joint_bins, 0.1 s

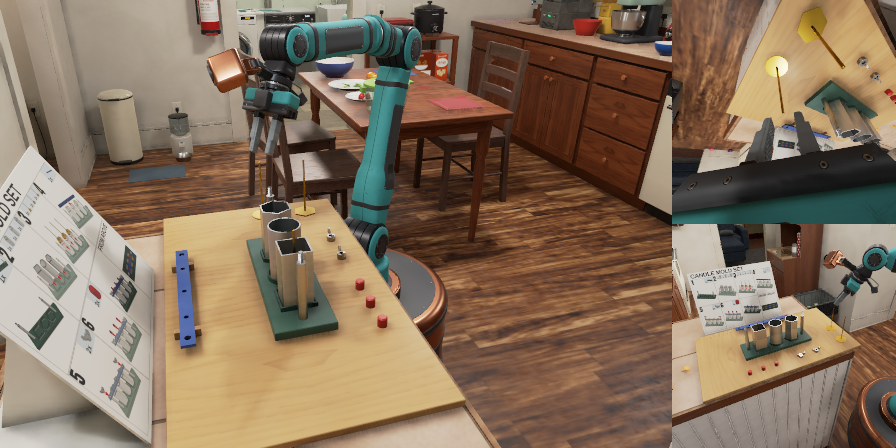R joints 34 -23 110 4 64 -7, 451 -245 167, 44 -22 -87, 46 89 0, 29. Base. Camera 1549 -105 537, -89 1 -45, 2 100 -1

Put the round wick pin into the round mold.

128 128 128 128 127 128 67 128 128 128
